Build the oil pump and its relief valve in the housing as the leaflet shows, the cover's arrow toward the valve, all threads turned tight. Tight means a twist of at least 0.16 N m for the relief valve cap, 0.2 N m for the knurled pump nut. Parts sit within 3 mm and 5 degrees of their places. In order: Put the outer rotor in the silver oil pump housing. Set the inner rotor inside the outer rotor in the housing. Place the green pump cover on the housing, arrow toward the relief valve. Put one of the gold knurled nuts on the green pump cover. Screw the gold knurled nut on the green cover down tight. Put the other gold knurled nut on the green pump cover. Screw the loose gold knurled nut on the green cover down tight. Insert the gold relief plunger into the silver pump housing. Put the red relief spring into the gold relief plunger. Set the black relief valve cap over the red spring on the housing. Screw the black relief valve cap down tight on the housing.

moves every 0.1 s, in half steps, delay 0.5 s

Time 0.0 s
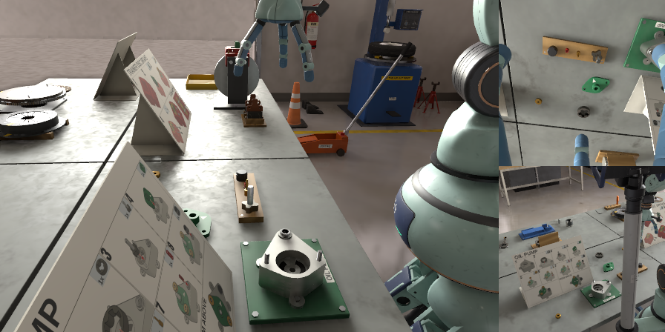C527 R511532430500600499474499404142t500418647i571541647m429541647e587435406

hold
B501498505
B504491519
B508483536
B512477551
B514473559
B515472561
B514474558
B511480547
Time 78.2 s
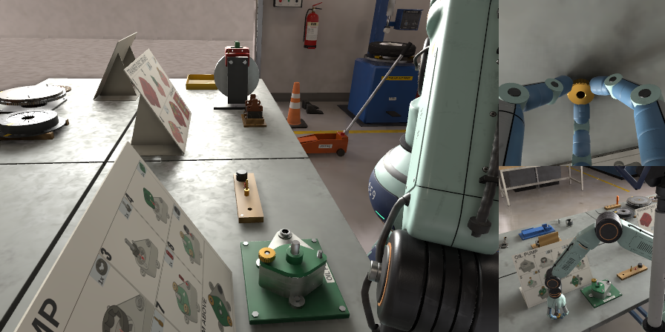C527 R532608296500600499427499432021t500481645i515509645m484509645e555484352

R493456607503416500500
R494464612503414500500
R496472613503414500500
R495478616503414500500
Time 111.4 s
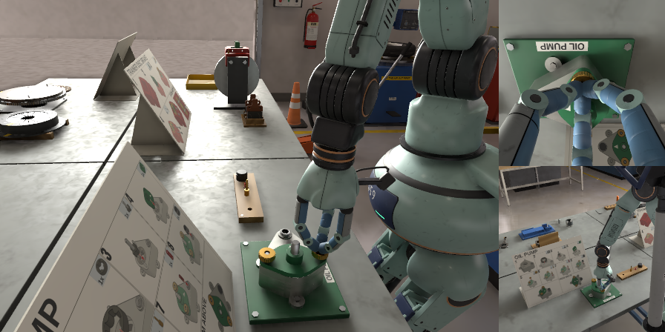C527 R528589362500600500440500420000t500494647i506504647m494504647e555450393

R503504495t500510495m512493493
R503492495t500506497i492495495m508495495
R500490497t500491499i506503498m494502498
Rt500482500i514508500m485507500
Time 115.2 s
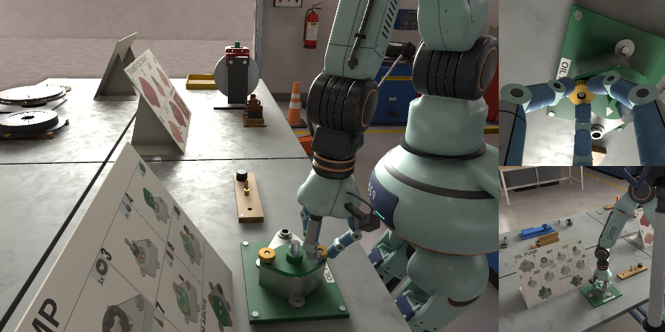C527 R528592361501600500402501521018t500484645i515506645m485511645e553452391

hold
Rt500523486i471487479m529479477
Rt500508496i488496495m511491494
Rt500499500i501500500m499500500
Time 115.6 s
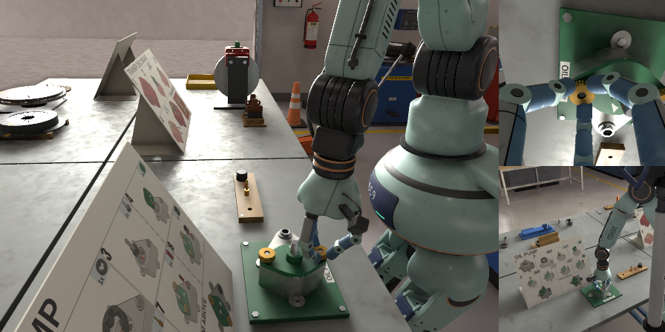C527 R529593361500600500405500532018t500484645i515506645m485512645e553452391

Rt500497500i502502500m497501500
Rt500496500i503502500m496502500
hold
Rt500499500i501501500m499500500
Rt500498500i502503500m499499500
R500500500500494500500t500497501i502504501m498499501
R500500500500462500500t500497501i502504501m497499501
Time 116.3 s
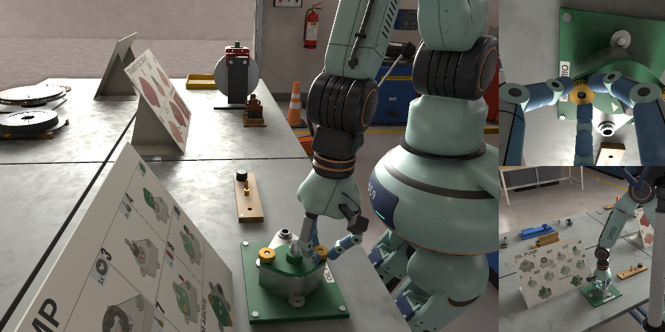C527 R528592361500600500405500532024t500481645i518507645m483514646e553452391

R500500500500428500500t500498501i502502501
R500500500500412500500i501501501
R500500500500412500500
R500500500500412500500t500499500i501501500
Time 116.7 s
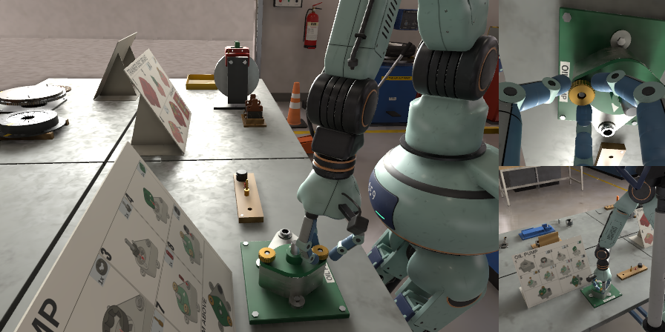C527 R528593361501600500405500530030t500477645i520510645m481514646e553452391

R500500500500416500500t500505500i494497500m505497500
R500500500500448500500i495498498m504497498
Rt500513495i482490491m517489491
R500500500500498500500t500499500i496498500m504498500
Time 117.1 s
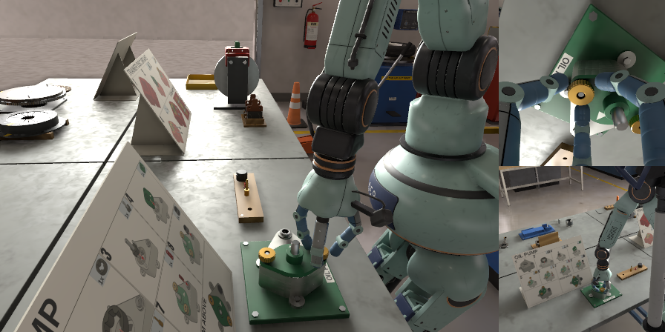C527 R528593361500600500404500470034t500476646i522512647m479513647e553452391

Rt500503499i499500500m502499499
Rt500516493i484491491m518490490
Rt500529483i469482475m532482475
Rt500532479i465480468m537479468
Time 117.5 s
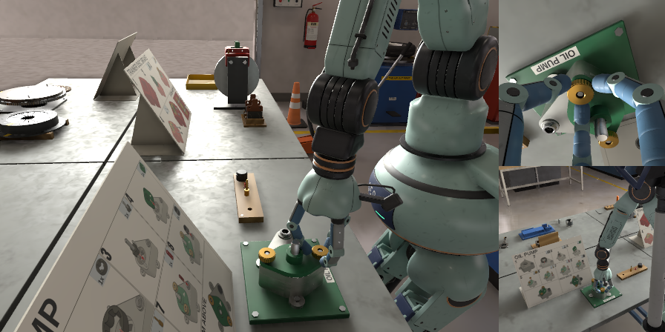C527 R529593362500600500424500435022t500480646i515509645m483510645e553452391

Ri466481469
Ri466481470
hold
hold
R498498501500518500500
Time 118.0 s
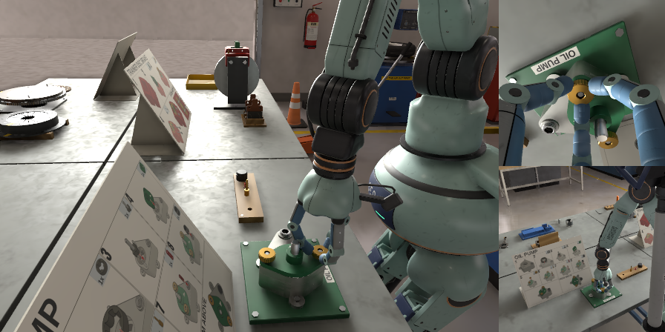C527 R529593361500600500424500435019t500482645i514507644m484509645e553452391

R498498501500538500500
R500498500500544500500
R500498500500544500500t500529481i464485470m534476468
R499498498500546500500
R499498498500546500500i462489470m531472468
R499498498500544500500
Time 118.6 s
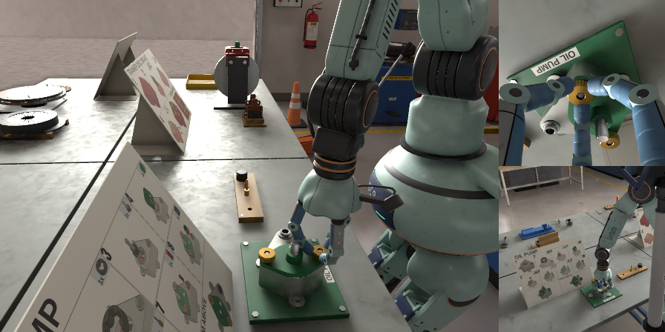C527 R529593362500600500418500443018t500483645i514506644m485511645e553452391

R499498498498544501500i461493471m529469469
R499496498498544501500
R499496498500544500500i460495471m528467468
R499498498500534500500
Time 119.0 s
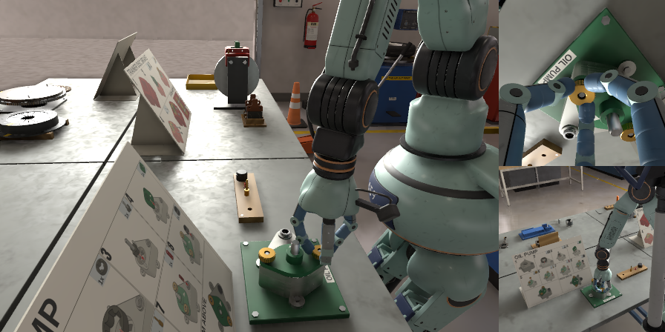C527 R529593362501600500405501470018t500484644i516502644m488514644e553452391

R500498500500522500500i460496471m528466466
R500496500500516500500i460497471m527465467
R500498500500516500500
R500500500500498500500t501528481i459499471m526464467
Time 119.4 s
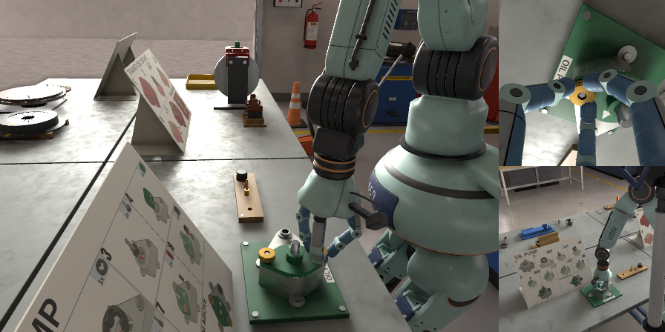C527 R529593362500600500400500507018t500484644i516501643m489515644e553452391

hold
Rt501528482i459500472m526463467
hold
Rt501528482i459501471m525462466
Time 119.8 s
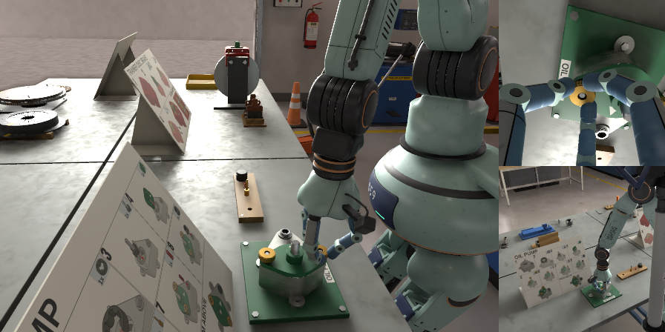C527 R529593361501600500403501523018t500484644i516501643m489515644e552452391

Rt501524485i462497473m527466468
Rt500511495i482500492m513483490
Rt500499500i501500500m500500501
Rt500497500i502502500m498501500
Rt500496500i502502500m496501500
Ri501502500
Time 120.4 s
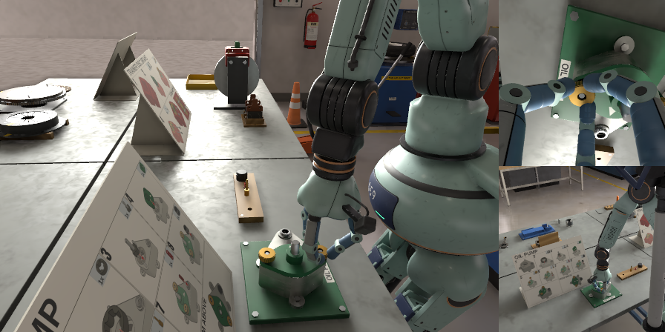C527 R529593361501600500402501520018t500484644i515501643m488515644e552452391

Rt500499500i501502500
hold
hold
hold
R500476500
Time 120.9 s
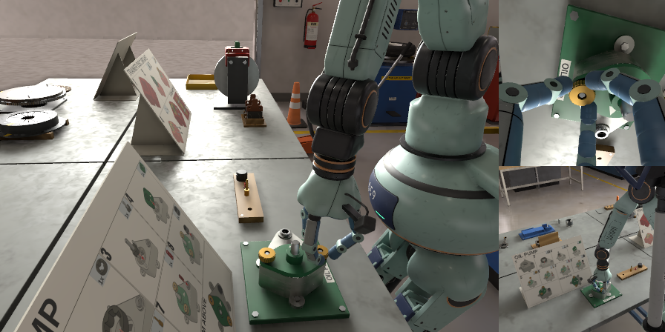C527 R529593361501600500402501521025t500480645i519503644m485517645e553452391

R498452504
R492444519t500499500i501502500m499499500
R483450539t500501502i497506503m498494502
R468462572m498494502
R456476596t500502501i497503502m500495501
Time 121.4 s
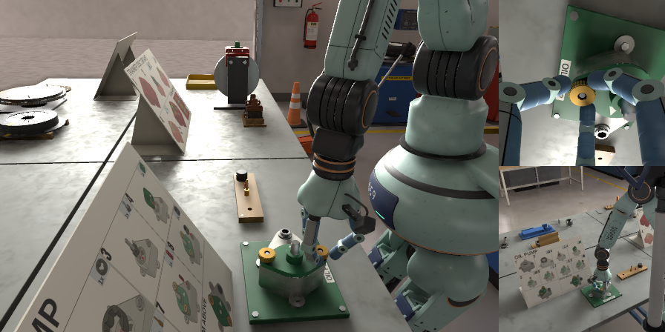C527 R529591361501600500402501521027t500479645i520504644m484517645e554451392

R449486612t500502499i496499498m503497498
R448496615t500510496i487493494m513492494
R447504616t500503499i495497498m504497498
R447508616t500507497i490494495m509494496
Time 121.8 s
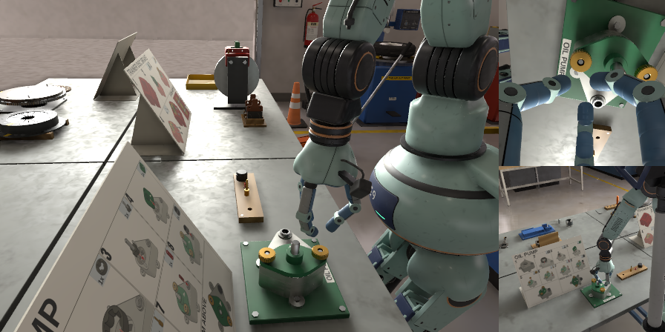C527 R525580370501600500402501521026t500479646i518509646m482512646e559445402

R447514616t500495503i507504504m494503504
R448520615502500503500m494504504
R452528607i508505504
R456534596
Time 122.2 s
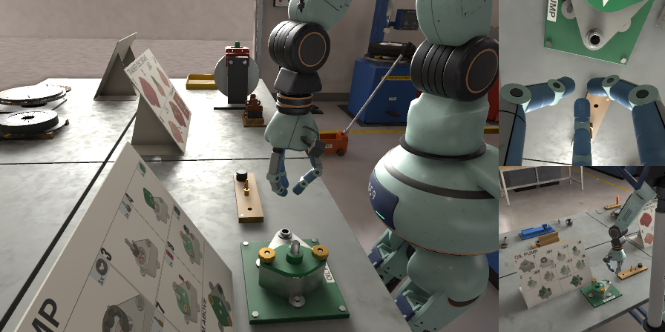C527 R515578392501600499402501521010t500486644i510506643m489507643e559443410

R470538568
R483540537
R494526512
hold
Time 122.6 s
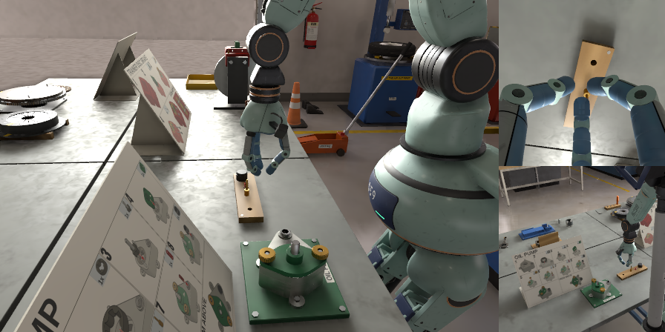C527 R503583420500600499402500521019t500482647i515509647m485509646e550447422

hold
hold
R494514502
R491528502t500506500i495497500m504497500
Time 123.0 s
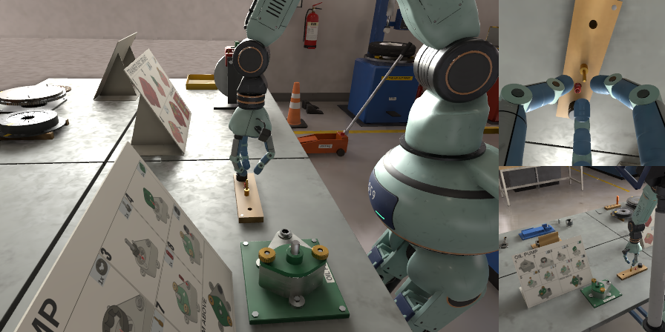C527 R498590429500600500402500521021t500481647i516509647m484509647e542452426

R493532501
R497528500t500506500i495497500m505497500
R500516500t500506500i495497500m505497500
Rt500506500i495497500m505497500
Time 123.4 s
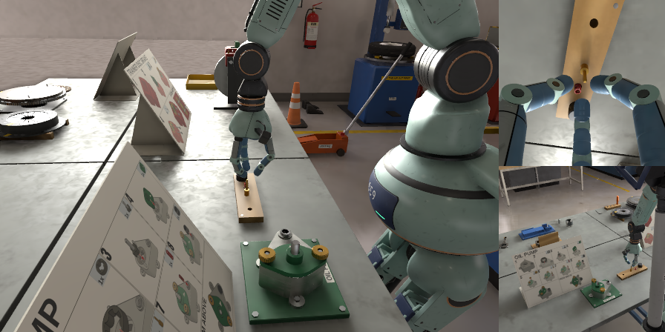C527 R498591430500600500402500521021t500481647i516509647m484509647e541453426

Rt500506499i495497499m505497499
Rt500503499i495497499m506497499
Rt500504498i495497497m505497497
Rt500507496i491495494m509495494
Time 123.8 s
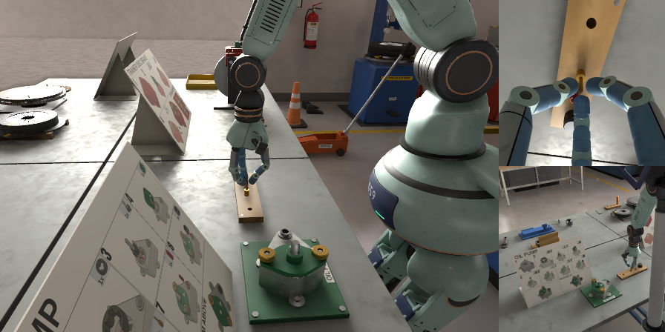C527 R497597430500600500402500521009t500488647i511507647m489506647e537457426

Rt500510495i488493492m512493492
Rm511494493
R500496500t500509495
R502478496
R504458486
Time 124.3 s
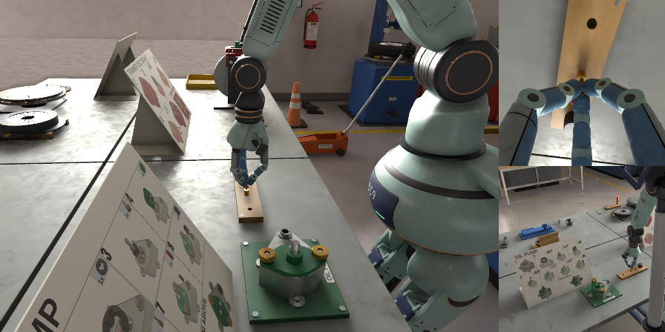C527 R497597430500600500402500521001t500492647i508505647m492504647e536457426

R516440456
R527436425
R534444401499498498500
R540456386
